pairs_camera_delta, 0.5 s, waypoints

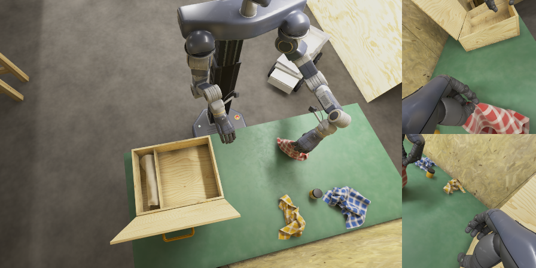R 138 4 1080, 14 48 87, 40 78 -49, 40, tips 15 20 124, 21 74 125, 4 74 125, -13 75 121, -27 77 110. L 483 54 1098, -5 30 95, 77 -60 23, 0, tips 18 -50 121, 29 -56 126, 4 -49 123, -12 -48 121, -28 -50 109. Base. Camera 2060, 0 -39 -92

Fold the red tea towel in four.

R: position x=+0 y=+0 z=+0 grip=+1 thumb thumb_x=+0 thumb_y=+0 thumb_z=+0 index index_x=+0 index_y=+0 index_z=+0 middle middle_x=+0 middle_y=-1 middle_z=+0 ring ring_x=+0 ring_y=+0 ring_z=+0 little little_x=+0 little_y=+0 little_z=+0 | L: position x=-63 y=+37 z=+46 rotation rx=+1.5 ry=+3.6 rz=+4.2 grip=+1 thumb thumb_x=+2 thumb_y=-22 thumb_z=-13 index index_x=-10 index_y=+19 index_z=-9 middle middle_x=+1 middle_y=+5 middle_z=-2 ring ring_x=+0 ring_y=+0 ring_z=+0 little little_x=+0 little_y=+0 little_z=+0
